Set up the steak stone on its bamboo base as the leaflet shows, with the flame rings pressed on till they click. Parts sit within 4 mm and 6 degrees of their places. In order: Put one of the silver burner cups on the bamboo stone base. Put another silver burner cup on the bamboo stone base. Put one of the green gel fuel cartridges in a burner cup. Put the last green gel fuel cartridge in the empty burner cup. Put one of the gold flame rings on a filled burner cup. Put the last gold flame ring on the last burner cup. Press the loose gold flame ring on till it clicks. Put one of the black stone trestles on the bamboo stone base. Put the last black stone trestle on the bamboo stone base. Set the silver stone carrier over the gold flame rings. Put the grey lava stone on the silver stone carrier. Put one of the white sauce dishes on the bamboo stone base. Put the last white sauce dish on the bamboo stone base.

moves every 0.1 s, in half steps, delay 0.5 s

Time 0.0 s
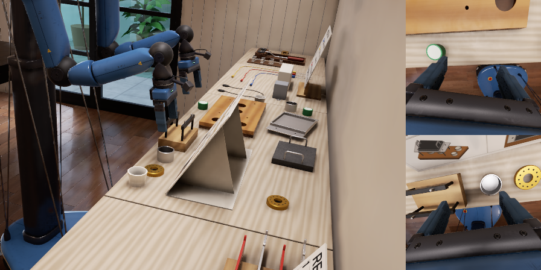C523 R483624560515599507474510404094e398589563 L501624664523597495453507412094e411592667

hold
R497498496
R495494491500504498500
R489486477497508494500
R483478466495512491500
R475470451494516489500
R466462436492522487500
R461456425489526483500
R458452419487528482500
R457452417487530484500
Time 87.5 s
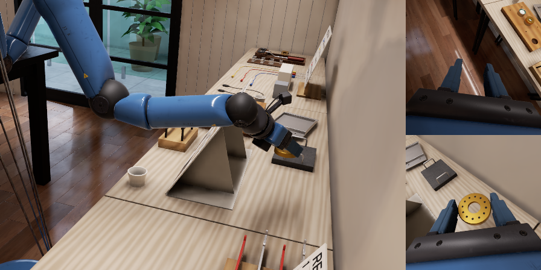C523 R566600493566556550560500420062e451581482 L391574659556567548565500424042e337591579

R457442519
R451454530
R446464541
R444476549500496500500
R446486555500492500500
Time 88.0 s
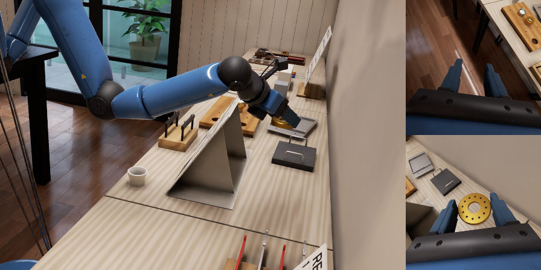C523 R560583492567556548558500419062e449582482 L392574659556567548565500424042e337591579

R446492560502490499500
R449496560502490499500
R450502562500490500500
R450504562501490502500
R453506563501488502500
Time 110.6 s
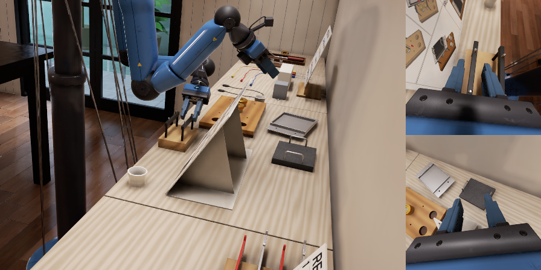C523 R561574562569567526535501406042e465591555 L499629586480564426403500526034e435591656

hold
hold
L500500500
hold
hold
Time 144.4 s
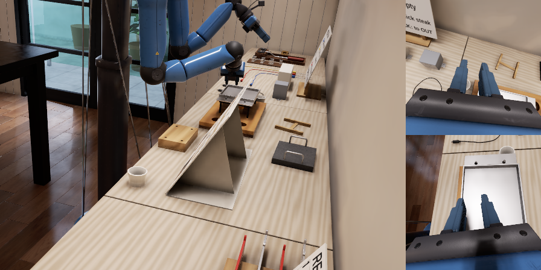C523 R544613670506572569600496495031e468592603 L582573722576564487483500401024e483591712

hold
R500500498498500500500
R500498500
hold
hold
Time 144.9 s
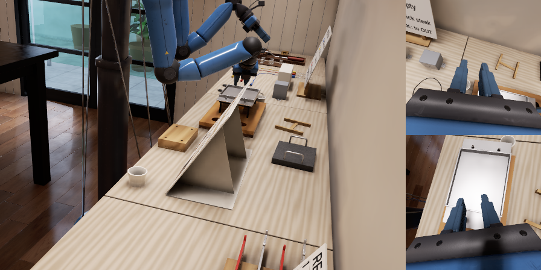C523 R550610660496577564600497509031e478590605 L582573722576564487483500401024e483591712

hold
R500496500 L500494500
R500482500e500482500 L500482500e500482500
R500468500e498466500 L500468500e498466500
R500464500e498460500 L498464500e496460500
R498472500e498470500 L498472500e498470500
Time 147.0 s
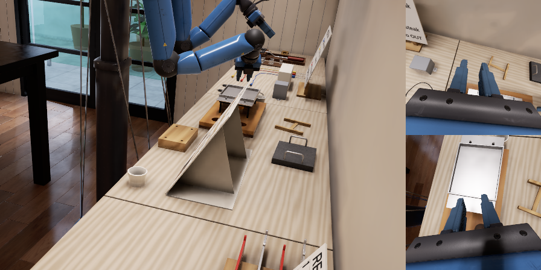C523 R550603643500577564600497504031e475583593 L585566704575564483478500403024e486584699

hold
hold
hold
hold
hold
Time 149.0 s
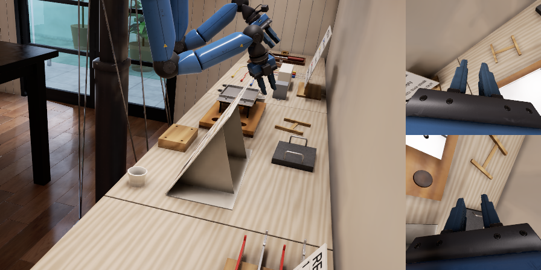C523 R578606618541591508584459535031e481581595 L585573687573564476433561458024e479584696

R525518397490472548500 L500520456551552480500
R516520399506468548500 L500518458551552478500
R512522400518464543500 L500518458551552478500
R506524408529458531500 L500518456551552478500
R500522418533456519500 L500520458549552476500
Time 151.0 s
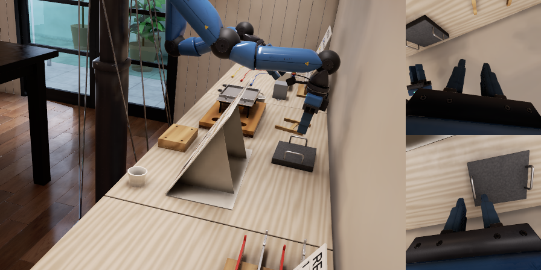C523 R592618557487599504531500595031e523556574 L587597639568563461572455553031e478584695

L502522456547550468500
L500524456547548468500
L502526456549548468500
L504526456550548466500
L504526454548548466500
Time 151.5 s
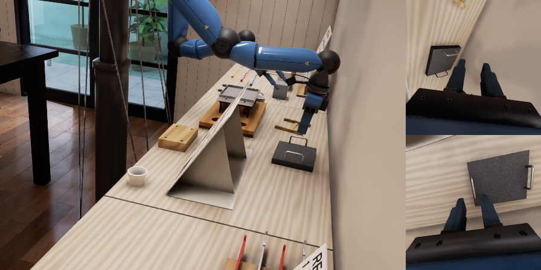C523 R592618557486599504531500595031e523556574 L587602628567562459567426496031e482584692

L504528454548548466500
L506530454547548468500
L506532456545544470500
L508532458541540470500
L510534464535532476500
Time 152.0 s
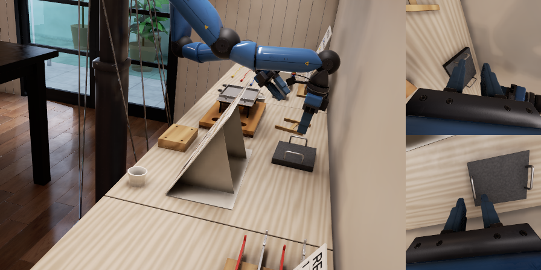C523 R592618557487599504531500595031e523556574 L588610616566561457527427437031e486584688

L509532472527524481500
L509524480515516489500
L506518490506506496500
L504508496
L500502500500500500500
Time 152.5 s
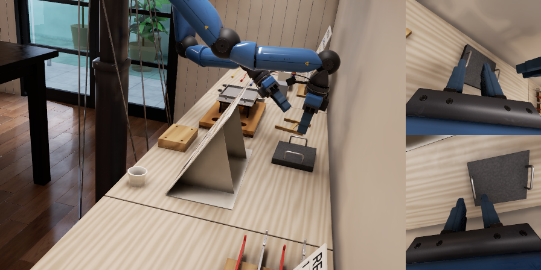C523 R592618557487599504531500595031e523556574 L591619604566561456480458411031e491582682

hold
hold
hold
hold
R500498498 L500500498
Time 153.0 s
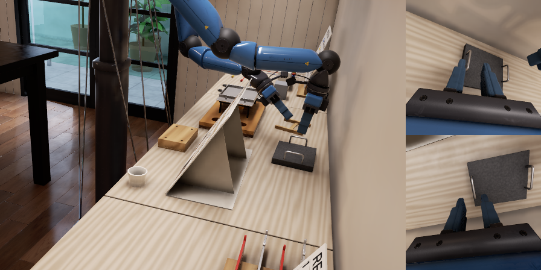C523 R592618557486599504531500595031e523556574 L592623601566560456472466410031e494581680

hold
R498498498 L498498498
hold
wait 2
R500506502 L504504500
R498514502 L508510496
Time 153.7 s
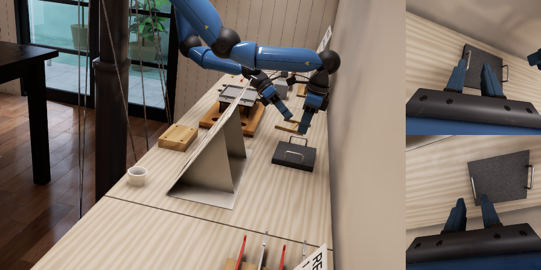C523 R592618556486599504531500595031e523556573 L592623601566560456472466410031e494581680

R496526502 L514518493500502500500
R494536502 L519524489
R494544504 L523530485
R494546504500502498500 L523532483
R494546502 L525532483
R494546502500500500500 L523530485
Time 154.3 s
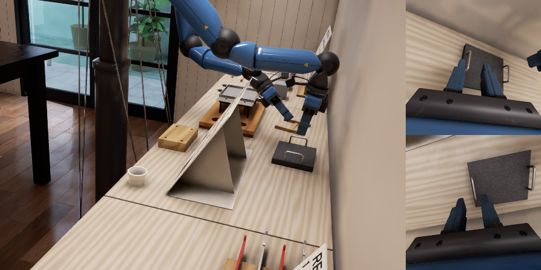C523 R592622557486599504531500595031e522557573 L595626600566560455471466411031e496581678

R496542502 L521526487
R496536502 L519524489
R496528502 L514520491
R496520502 L508514492
R498514500 L506508494
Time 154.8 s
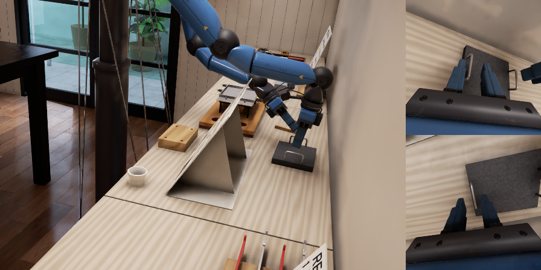C523 R590635557486599504531500595031e523557573 L601635595566560455471466411031e503577672

R500508500 L504506498
R500502500
hold
R500500500500500500469 L500498500500502500469
hold
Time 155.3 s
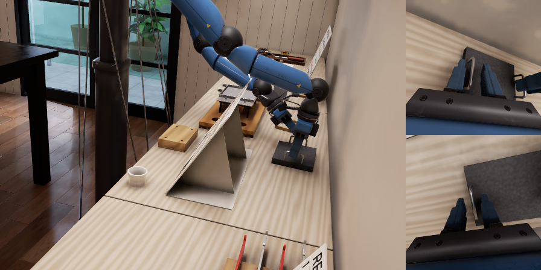C523 R589641558487599504531500595031e525554573 L604639593566560455471466411031e509573667

hold
hold
hold
hold
hold
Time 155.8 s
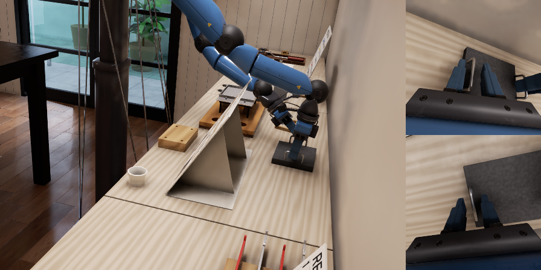C523 R590642557487599504531500595025e525554573 L605639593566561455470466411031e510573667

hold
hold
hold
R498494500 L498496498
R498490500 L498490498
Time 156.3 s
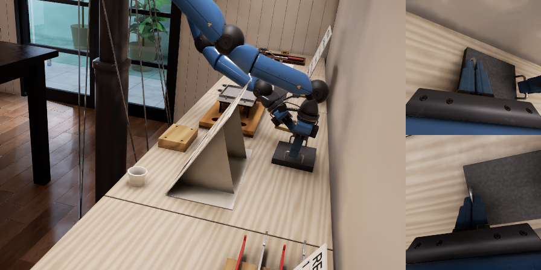C523 R590642558487599504531500595005e525554573 L605639593566561455471466411005e510573667

R500482500 L498482500
R502472502 L498472502
R502468510500498498500 L498468510498498498500
R503466518500496498500 L497470518
R507466528500496500500 L499466530498496498500
R510466536500494500500 L500464540500494498500
R510464546500492500500 L500466548498494498500
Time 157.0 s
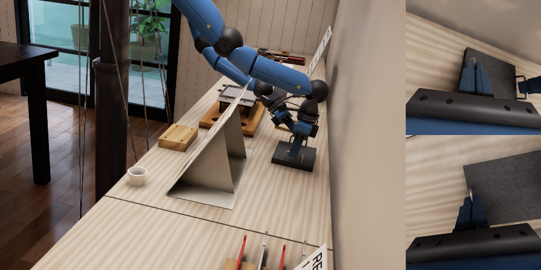C523 R590640557486599505531500595005e523556573 L605637593565561456471466410005e509574668

R512462553500492500500 L500464556498494498500
R511460563500490500500 L497460568498492498500
R511456571500490498500 L495458574498490498500
R509456576500490498500 L492458580498490498500
R509458578500488500500 L490460582500490498500
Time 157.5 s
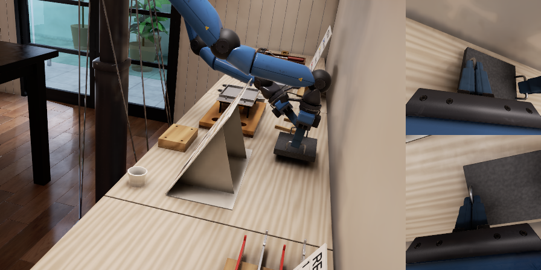C523 R591633564486599504527500596006e522558578 L605630600567561459475466409005e503578674

R507460578500488500500 L490462582500490498500
R503460578500490500500 L488464582500492498500
R500462580500490498500 L486466581500492498500
R498464582500490498500 L484466583500492498500
R496464582500492500500 L482466583500492498500
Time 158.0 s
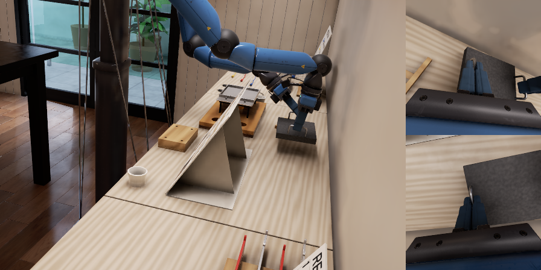C523 R594624583486599503518500598006e523558587 L605621620571561465484466407005e494582684

R494464582500492500500 L482468581500492498500
R494466580500492498500 L483470579500494498500
R493468578502492500500 L483470577500494498500
R493470570502494500500 L483472569500494498500
R493472562502494500500 L483476561500496498500
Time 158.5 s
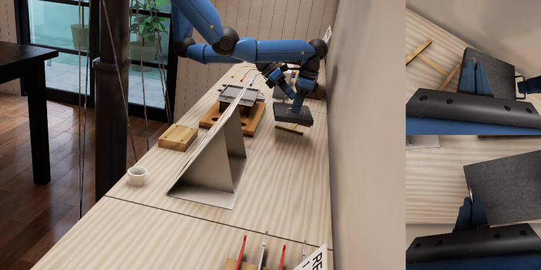C523 R595614607486599501508500600006e523557597 L602612645574561472493466406005e484584692

R494476554 L486480553500496498500
R494480546500496500500 L488484546500496498500
R496482536 L490486536
R497486528502498500500 L491488526
R497488518502498500500 L493490516
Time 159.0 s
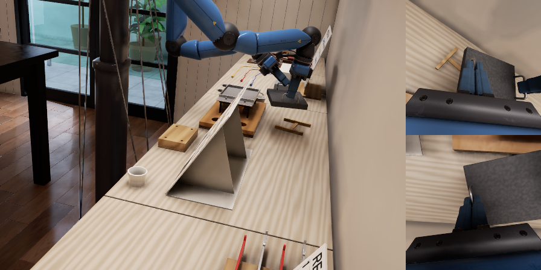C523 R594608625486599500502500600005e524555606 L598606663576561476498466406005e476584696

R497490512 L494492510500500498500
hold
L496494500
hold
hold
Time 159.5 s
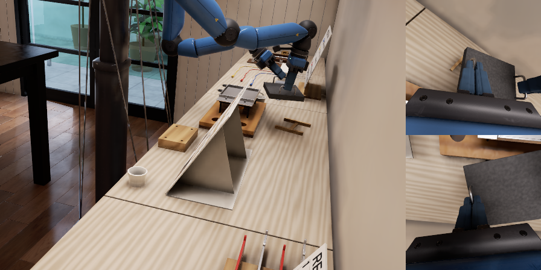C523 R593605636486599500499500600006e525553611 L596603674576561479501466406005e473584696

B499500499
B495504496
B490509492
B485515489
B480519486
B475523482
B471527479
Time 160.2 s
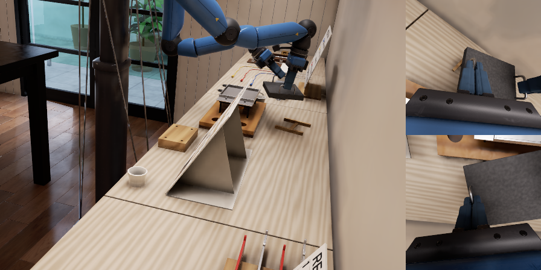C523 R593605636486599500499500600005e524552612 L596603675576561479501466406005e472584697

B469530477
B467532475
B465534474
L496494500 B463535474
B463535473
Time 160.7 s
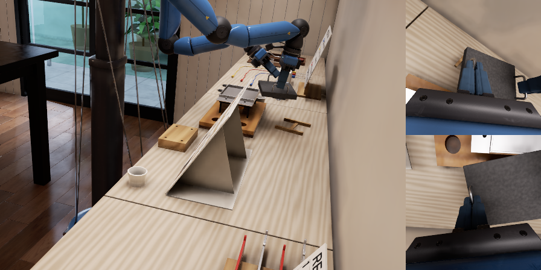C523 R583605640486599501505500600005e512552620 L588603678575561475496466406005e466584708

B465534474
B466533475
R500494500500500500500 B468531476
B470528478
B474525481
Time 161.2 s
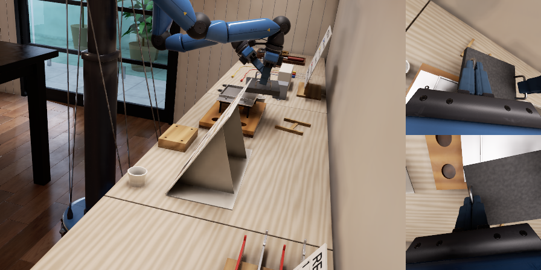C523 R567605648486599502514500599005e494552636 L576603686572561467487466407005e456584728

B478521484
B483516487
B488511491
R499494496 B493507495
hold
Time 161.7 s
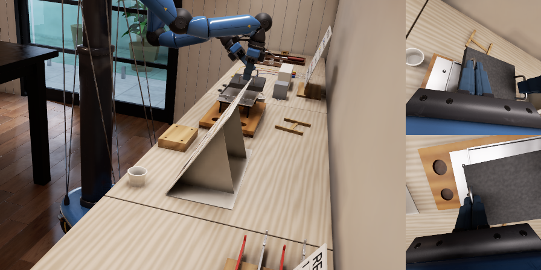C523 R552605658487599503523500597005e479552651 L564603695569561461479466409005e450584746

hold
hold
hold
hold
hold
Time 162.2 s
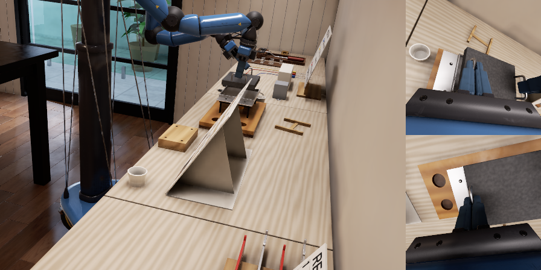C523 R546605662487599504527500596005e474552656 L560602698568561458475465410005e448584752

R496496501 L495496503500500500500
R498502499 L496502499
R499510496 L497510497
R499516496 L497516497
R499520496 L498520499500500498500
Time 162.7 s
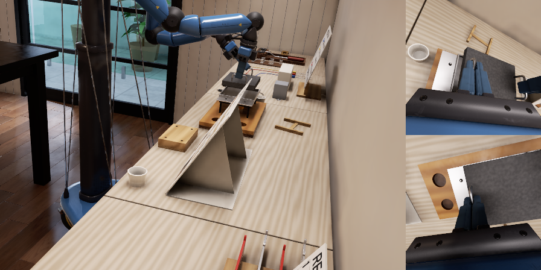C523 R547605662487599504527500596005e474552656 L560603698568561458475465409005e448584752

R498518499500500498500 L496518499
R496510501 L494512501
R496504501 L494504501
hold
hold
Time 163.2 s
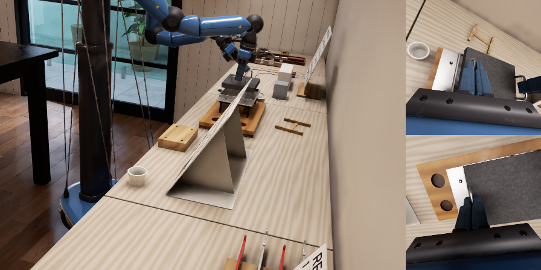C523 R547609661487599504527500596005e474552656 L560607697568561459476466409005e447584752

L496494501
hold
hold
hold
R497492503 L495492503
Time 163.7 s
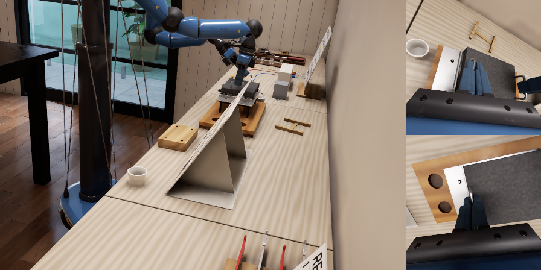C523 R547613661487599504527500596005e474553656 L560610697568561459476466409005e447584753

R497490503
hold
L494494501
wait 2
R498496500 L496496501
R500498498 L498500499
R500502498 L498502499
R500502498 L498504499
R498502500 L496504501
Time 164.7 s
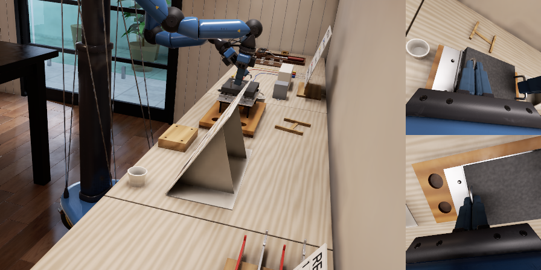C523 R547612661487599504526500596005e474553656 L560610698568561459476466409005e447584753

R498500500 L496502501
R498502500 L494502501
R498502500 L494502501
R498502500 L496504501
R498502500 L496504501
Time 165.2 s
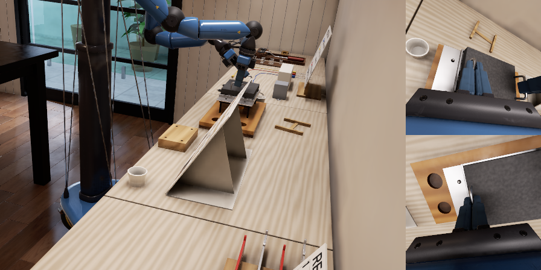C523 R547614661487599504527500596005e474552656 L560612697568561459476466409005e447584753

R498502500 L496502501
R498502500 L494502501
R498500500 L494500501
hold
L496498501
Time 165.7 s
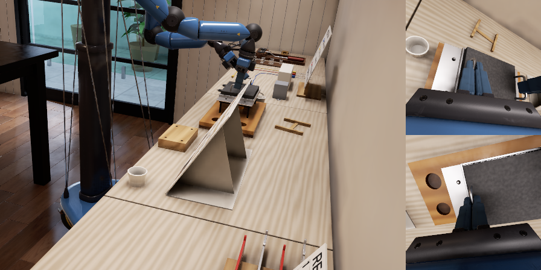C523 R547617661487599504526500596005e474552656 L560614697568561459476466409005e447584753

hold
hold
R498498500
R498500500500500500515 L498500499500502500515
hold
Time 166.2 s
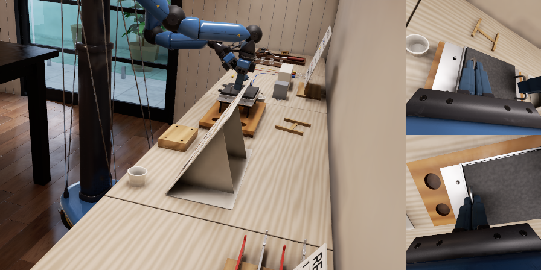C523 R547618661487599504526500597005e475551656 L560615697568561459476466409005e447584753

hold
hold
R498500500
L498498500
hold
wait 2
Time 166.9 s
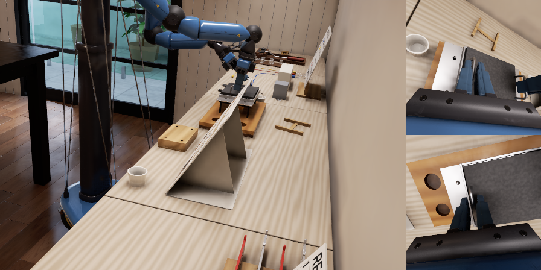C523 R547618661487599504526500597020e475551656 L560615697568561459475466409020e447584753

hold
hold
R501500498 L502500500
hold
L502500500
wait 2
R500492500 L498492500
R500482500 L498482500
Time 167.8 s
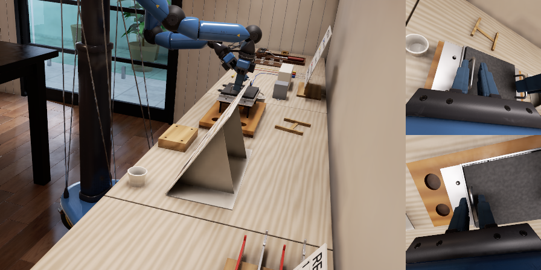C523 R547618661487599504526500597020e475551656 L560615697568561458475466409020e447584752

R498472500500502500500 L500470500
R500466498500506500500 L501458504502498500500
R501470496501516504500 L500446518503494497500
R500478492504528507500 L500440535505490497500
R497484486504542509500 L501438557508484498500
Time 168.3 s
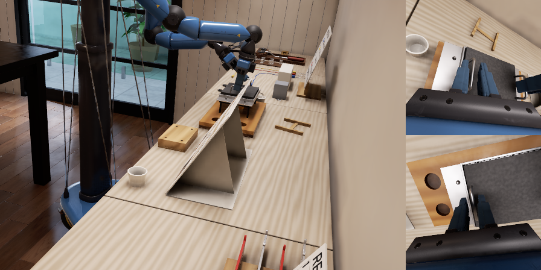C523 R547617661487599504526500597020e475551656 L560614697568561458475466409020e447584752

R493488481507552513500 L501438574510480500500
R492492475512562514500 L500440586512476499500
R489496470512568514540 L500444593512474499500
R481502463513572511540 L498448595514472499500
R477504456514572509540 L499450597514472499500
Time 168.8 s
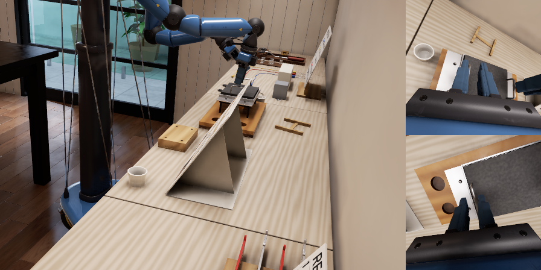C523 R547609659484598509546500589020e476550654 L561599705571561466482470406020e447584753

R469506450516572508540 L499452599515470501500
R464510445518574506540 L498452601515470501500
R458514436517574502532 L498454601515468503500
R452514427516572500500 L497456599515468503500
R446514422514570499500 L496458594513470503500
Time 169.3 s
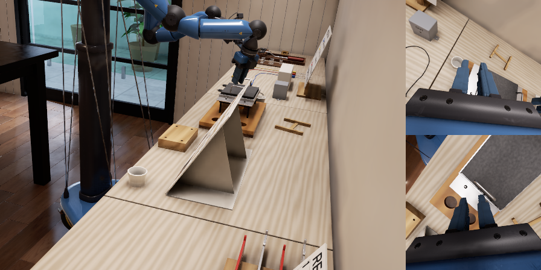C523 R544609651484595529587499549027e472554643 L560586727577563489502480402020e446584752

R443516419512566497500 L495462583513474503500
R441518418511560495500 L498468568511478503500
R439518418509558496500 L499476554507482504500
R439516416507554496500 L499484537505488503500
R440516414505552495500 L499490523504494501500
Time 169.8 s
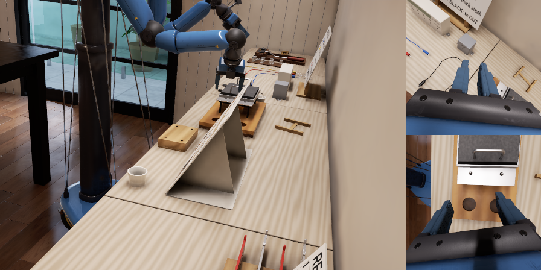C523 R531612631512587547597500475081e450570634 L559572756574564521532493406020e453584751

R438516414505552495500
R438516414503550495500
R438514412503548495500
R437514410503550495500 L500500500
R439514410501550496500
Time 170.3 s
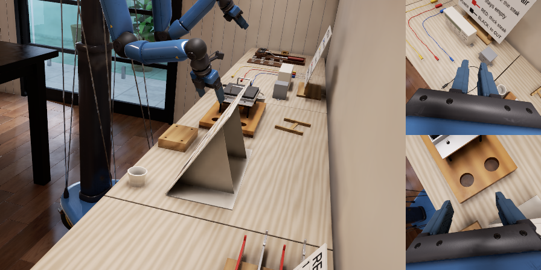C523 R516616610538583541573500432081e429579634 L558566769569564534544500410020e460584751

R441514409501550496500
R440514405499550494500
R440514403499550494500
R442514403499550494500
R443512401499550494500
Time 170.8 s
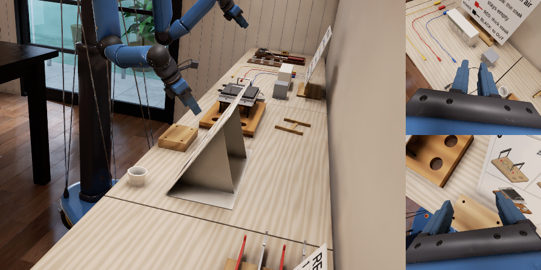C523 R499620586558579521533501406081e416582638 L558566770569564535545500411020e460584751

R443514401497552495500
R445512398496554493500
R446512396496556493500
R448512395494556493500
R455514398492556494500
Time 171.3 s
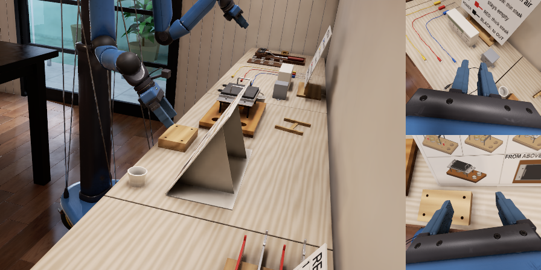C523 R481624557565575488481501402081e412583638 L558566770569564535545500411020e460584751

R463514406492552494500
R471514423493544496500
R481512439493536498500
R493510461496524499500
R501508479496512499500
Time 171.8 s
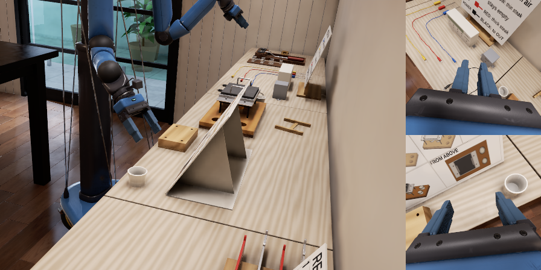C523 R468627532557570457439501421081e411582633 L558566770569564535545500411020e460584751

R502504491
R501500498
hold
hold
hold
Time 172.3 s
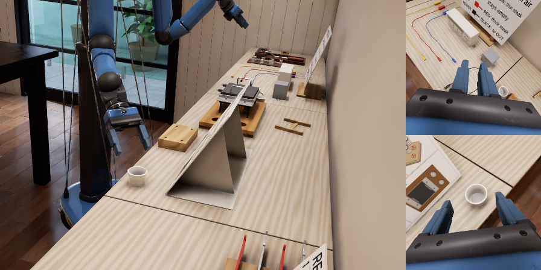C523 R462631515542565437416501445081e413580627 L559566769569564535545500411020e460584751

R503504497
R504510493
R507516488
R510524483
R513528478
R513530476
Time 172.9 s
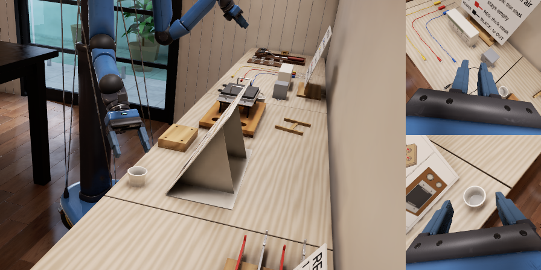C523 R462632514541564436416500446081e414580627 L559566770569564535545500411020e460584751

R513528478
R510524483
R507518488
R506514490
R504508493
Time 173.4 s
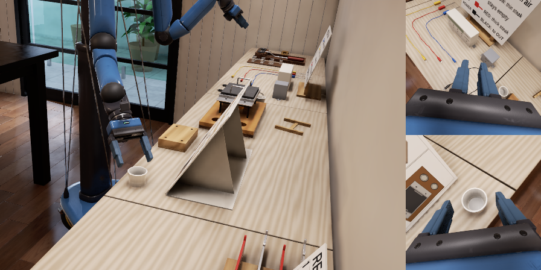C523 R465639509542564436416500446081e416577619 L559566770569564535545500411020e460584751

R503506497
hold
hold
R500498500500500500460
R500500500500500500460
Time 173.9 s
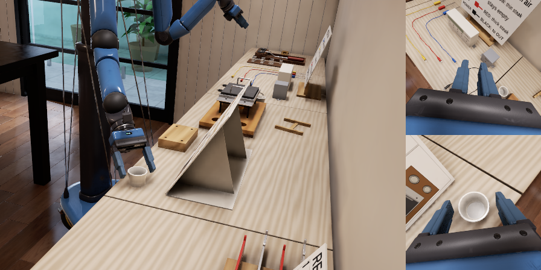C523 R467644505542564436416500446081e419573612 L559566770569564535545500411020e460584751

R500500500500500500460
R500500500500500500460
R500498500500500500460
R498498500500500500490
R498498500500500500490
R500500500500500500490
